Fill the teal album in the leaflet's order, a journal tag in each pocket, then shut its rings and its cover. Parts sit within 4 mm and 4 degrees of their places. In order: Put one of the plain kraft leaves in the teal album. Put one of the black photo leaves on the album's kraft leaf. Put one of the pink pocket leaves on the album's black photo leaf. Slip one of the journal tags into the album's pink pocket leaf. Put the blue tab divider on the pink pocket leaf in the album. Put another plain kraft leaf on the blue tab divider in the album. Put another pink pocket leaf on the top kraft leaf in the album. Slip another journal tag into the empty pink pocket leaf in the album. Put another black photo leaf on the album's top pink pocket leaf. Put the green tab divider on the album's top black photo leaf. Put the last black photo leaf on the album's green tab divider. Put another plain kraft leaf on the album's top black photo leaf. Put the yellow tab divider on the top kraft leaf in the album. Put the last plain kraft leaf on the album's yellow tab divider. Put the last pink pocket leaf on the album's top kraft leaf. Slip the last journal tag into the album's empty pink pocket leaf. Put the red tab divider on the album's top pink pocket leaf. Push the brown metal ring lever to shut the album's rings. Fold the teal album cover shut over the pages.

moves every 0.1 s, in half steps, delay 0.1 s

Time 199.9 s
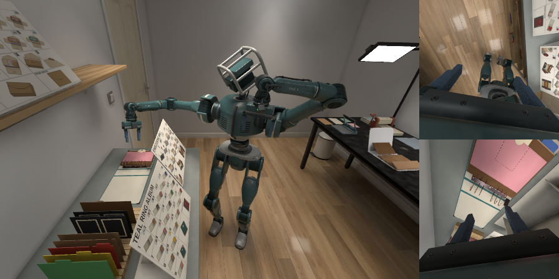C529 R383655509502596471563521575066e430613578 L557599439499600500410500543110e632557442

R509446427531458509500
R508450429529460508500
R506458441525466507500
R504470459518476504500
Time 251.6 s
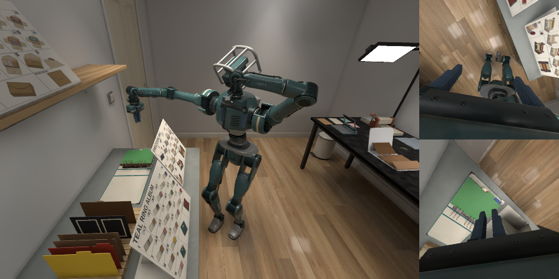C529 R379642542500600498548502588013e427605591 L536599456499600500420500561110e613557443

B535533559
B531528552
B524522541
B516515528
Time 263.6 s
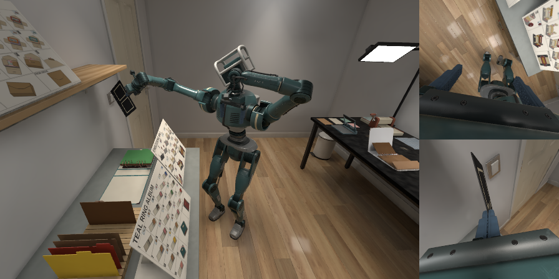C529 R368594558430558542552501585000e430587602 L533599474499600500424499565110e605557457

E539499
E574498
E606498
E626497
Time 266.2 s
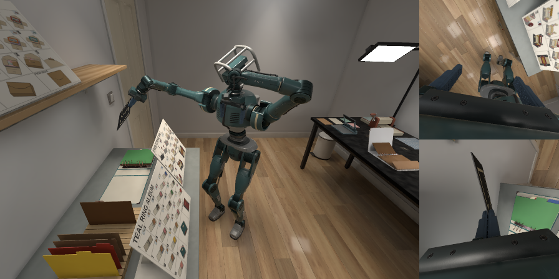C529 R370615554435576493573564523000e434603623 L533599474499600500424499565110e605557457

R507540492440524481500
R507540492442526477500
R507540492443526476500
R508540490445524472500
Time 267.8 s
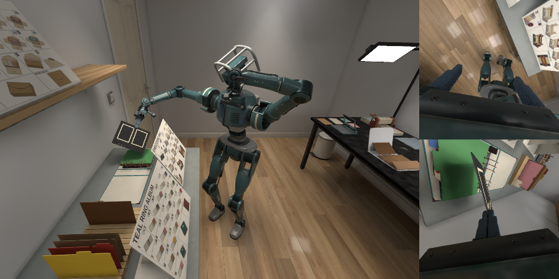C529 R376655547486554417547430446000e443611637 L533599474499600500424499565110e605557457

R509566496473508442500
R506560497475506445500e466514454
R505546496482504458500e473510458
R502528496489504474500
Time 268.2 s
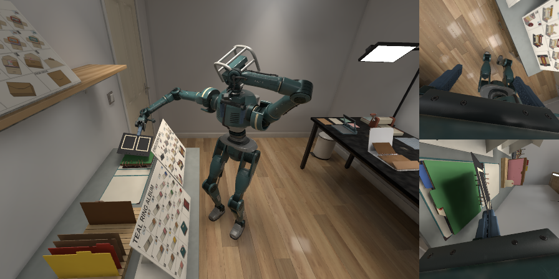C529 R378669547502540408511409460000e436614628 L533598474499600500424499565110e605557457

R501512498495502488500
R502504501
hold
R500500500500500500500
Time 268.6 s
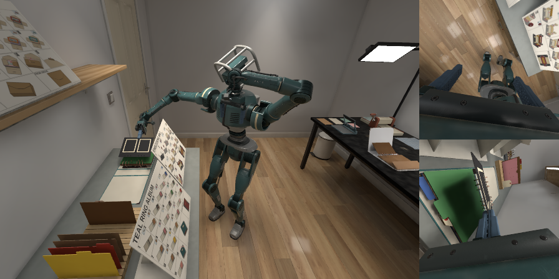C529 R378672547504537407503407463000e435614626 L533599474499600500424499565110e605557457

hold
hold
R501504498
R500510496499500497500
R499516493
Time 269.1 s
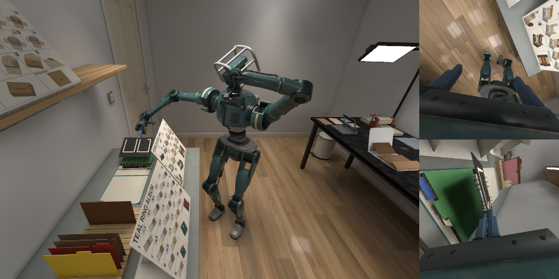C529 R378672546504537407503407464000e435615625 L533599474499600500424499565110e605557457

R500518491
R499518493
R500518496
R500518496
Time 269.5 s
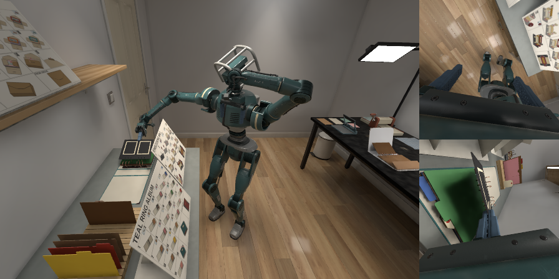C529 R378676545504536407502407464000e434616622 L533599474499600500424499565110e605557457

R499520497
R499520497
R500522500
R500518500
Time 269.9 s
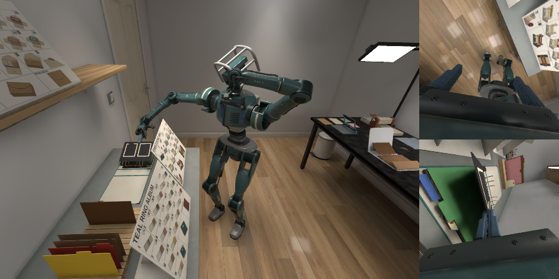C529 R378681544504536407502407464000e433618620 L533599474499600500424499565110e605557457

R500512500
hold
R500502500
hold
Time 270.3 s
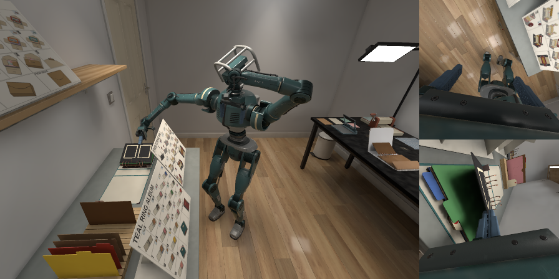C529 R378683544504536407502407464000e432619619 L533599474499600500424499565110e605557457

hold
R500498500500500500512
hold
hold
hold
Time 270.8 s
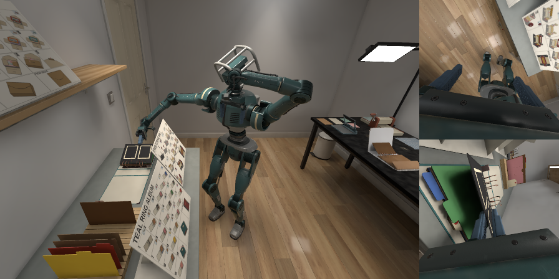C529 R378683544504536407502407464012e432619619 L533599474499600500424499565110e605557457

R500502500
R499510502503500499500
R500518504507500499500
R500530509511500501500
R500536513512500500500
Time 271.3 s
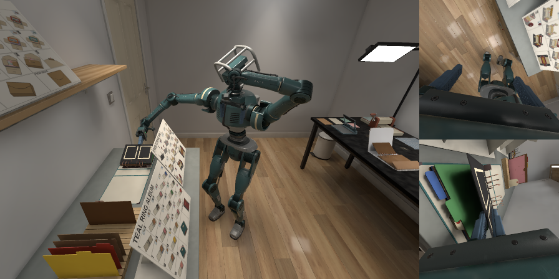C529 R378686545504539408502408461012e432620618 L533599474499600500424499565110e605557457

R500532525512500500500
R500518534
R499498540504500502500
R498476538
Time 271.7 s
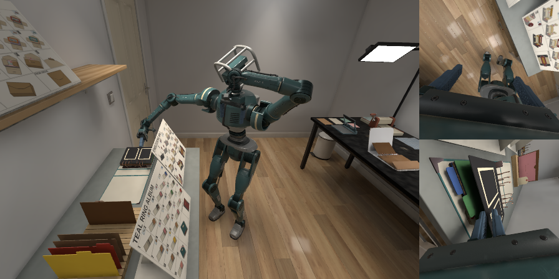C529 R378691551504545411502411455012e433620620 L533599474499600500424499565110e605557457

R499448527
R500430516503496504500
R501430510507490513500
R502442505512484525500
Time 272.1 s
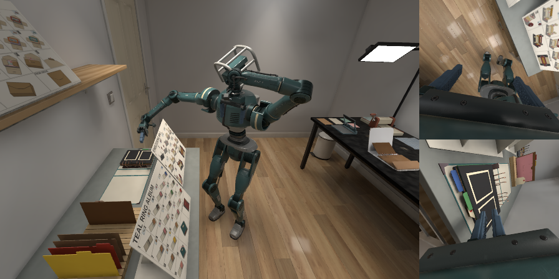C529 R378679556504547412505412453012e437614628 L533599474499600500424499565110e605557457

R502456505516476538500
R501468507520468547500
R501472507523464549500
R502474508523460549500
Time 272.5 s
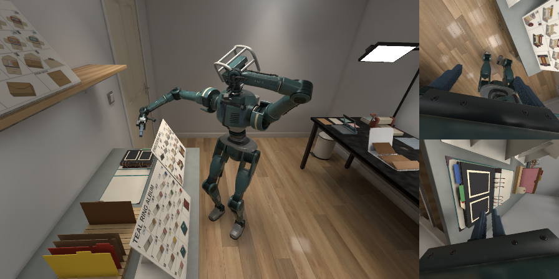C529 R378670557505559420540425447012e439612633 L533599474499600500424500565110e605557457

R501474510524458547500
R501474510525456546500
R501472510524454543500
R501474510524452540500
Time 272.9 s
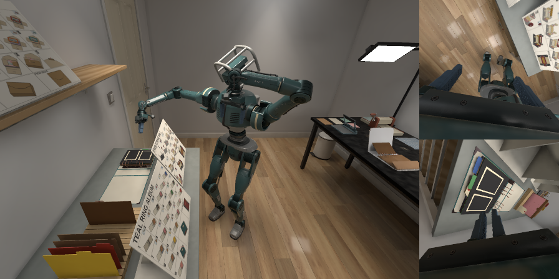C529 R378664559504575434578456455012e440610634 L533599474499600500424500565110e605557457

R500472509523450538500
R500472509524448536500
R501472510526446532500
R501472510525446530500
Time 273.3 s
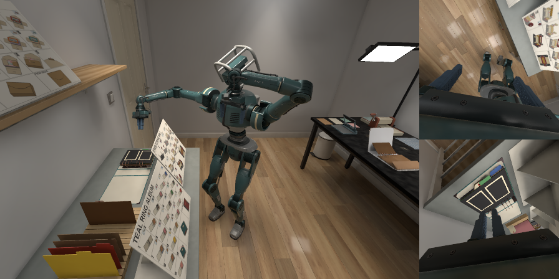C529 R378658561503586450598487484012e439609631 L533599474499600500424500565110e605557457

R501470510524444527500e490486481
R501470510523442524500e488482480 Le501498498
R501470510524442522500e487484477
R500470512526440519500e489488478
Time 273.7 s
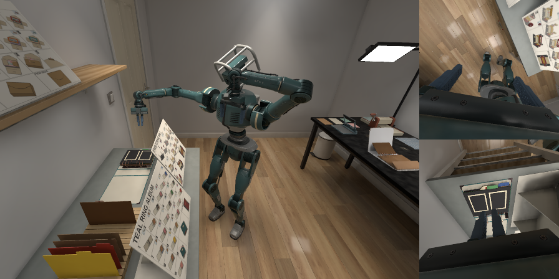C529 R379652564502594467596506526012e436606628 L533599474499600500424499565110e605557457

R502470513526440514500e488484475
R501470510526440512500
R501470510524440511500
R501472510521444507500
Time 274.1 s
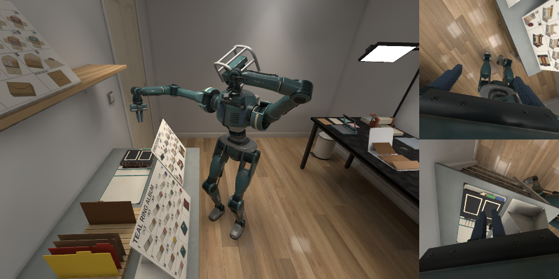C529 R379645566501599487574508567012e434603622 L533598474499600500424499565110e605557457

R501480507516458504500
R500486504512474502500
R499494502506488501500
R500498500502496501500
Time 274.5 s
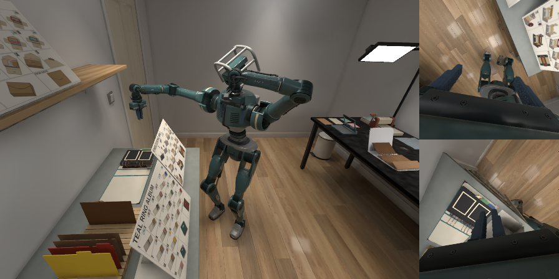C529 R379641568500600499553501585012e432601619 L533599474499600500424499565110e605557457

hold
hold
B501501501
B506504506
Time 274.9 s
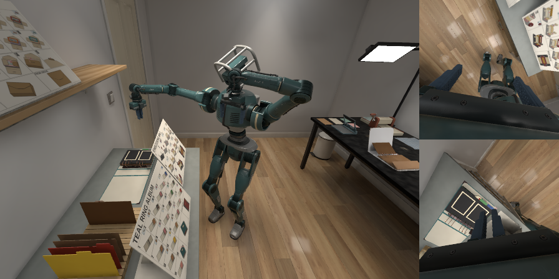C529 R379641568499600499552501585012e432601619 L533599474499600500424499565110e605557457

B515511516
B525519528
B534526538
B540531545
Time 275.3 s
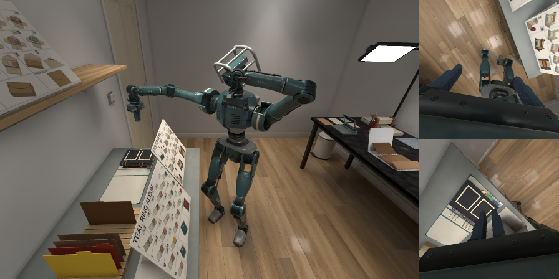C529 R378641548500600499547501588012e427601598 L537598464499600499421500561110e612557449

B543534549
B543535550
B541533548
B538529543
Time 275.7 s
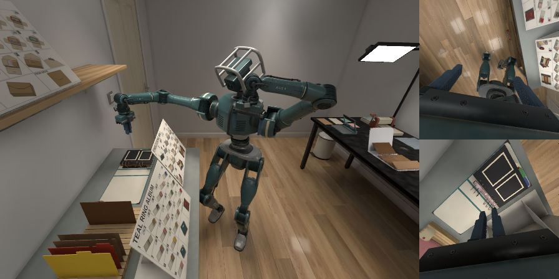C529 R381641498500600499534501594012e423601555 L551599438499600500412499548110e627557435

B531523535
B522517525
B511509514
B506503507
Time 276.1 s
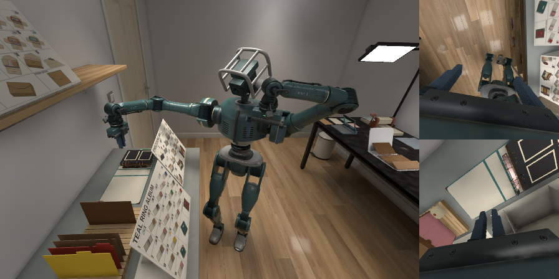C529 R387641466500600499525501597012e423601531 L562599422499600500408499540110e636557429

B512504511
B526509524
B539514537
B549518547
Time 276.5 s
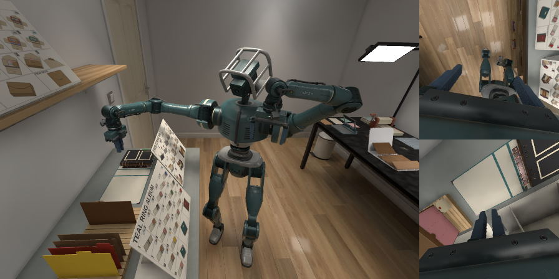C529 R389641451500600498520502598012e421601513 L565598416499600499406500535110e641557424

B554521551
B556522553
B554521551
B548519546
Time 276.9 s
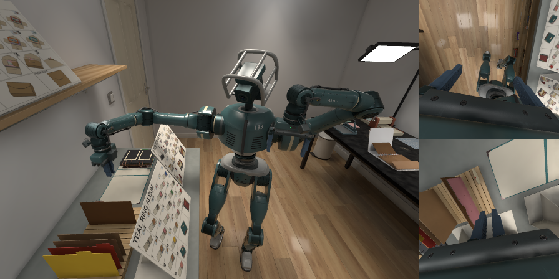C529 R400641400500600499505501600012e422601466 L580599393499600500402499520110e653557413

B538515537
B526510525
B513504513
hold
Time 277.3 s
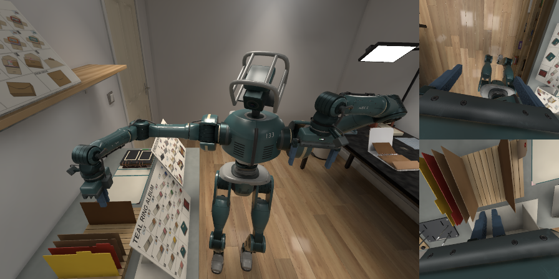C529 R411641369500600499495501600012e425601442 L591599379499600500401499510110e660557408

hold
hold
hold
hold
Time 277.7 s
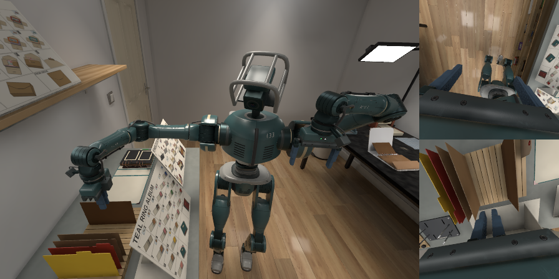C529 R411641370500600499495501600012e425601442 L591598380499600499401499510110e660557408

hold
hold
E496500
E478501
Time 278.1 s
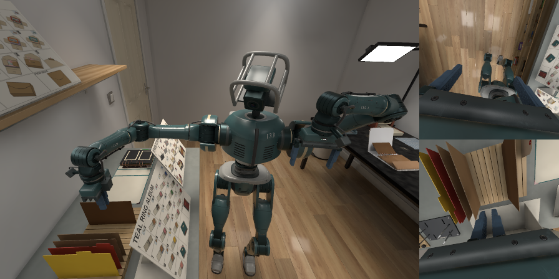C529 R411641369500600499494501600012e425601442 L591599380499600499401499510110e660557408

E447501
E413502
E385502
E370503
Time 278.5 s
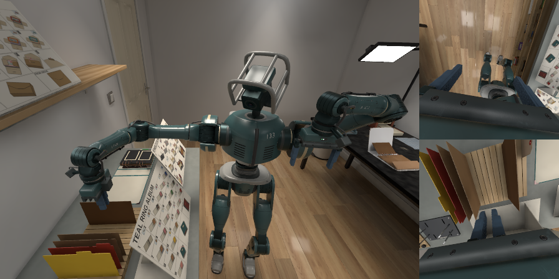C529 R411641369500600499494501600012e425601442 L591599380499600499401499510110e660557408

E372502
E389502
E421501
hold
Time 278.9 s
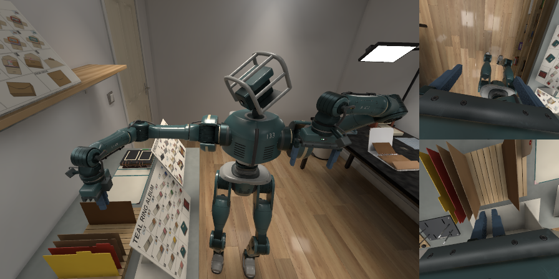C529 R411641369500600499494501600012e425601442 L591599380499600499401499510110e660557408

hold
hold
hold
hold
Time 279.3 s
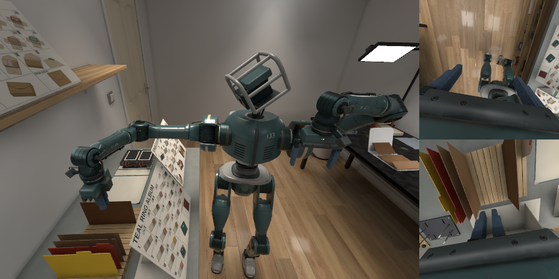C529 R411641369500600499494501600012e425601442 L591599380499600499401499510110e660557408

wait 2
R492508492
R482516479
R470530464
R460542453
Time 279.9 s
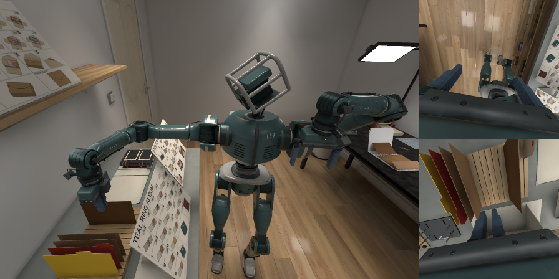C529 R408643366500600499494501600012e426601437 L591599380499600499401499510110e660557408

R458548451
R462548452
R474546465
R485544478
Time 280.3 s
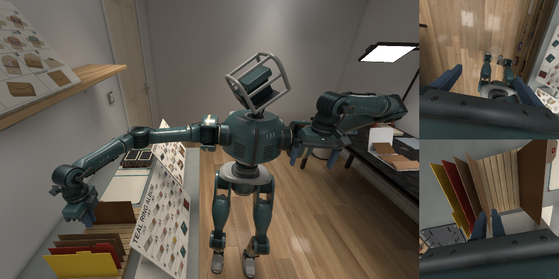C529 R400653356501600499494501600012e431603424 L591599380499600499401499510110e660557408

R492538490
R497532495
R500522500
R500514500
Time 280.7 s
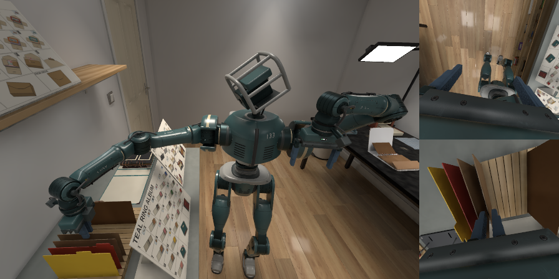C529 R399661354500600499494501600012e432605422 L591599380499600499401499510110e660557408

hold
hold
hold
R500500500500500500488
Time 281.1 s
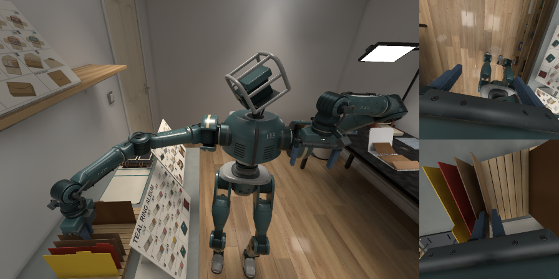C529 R399662354500600499494501600012e431606422 L591599380499600499401499510110e660557408

hold
hold
hold
R500496500
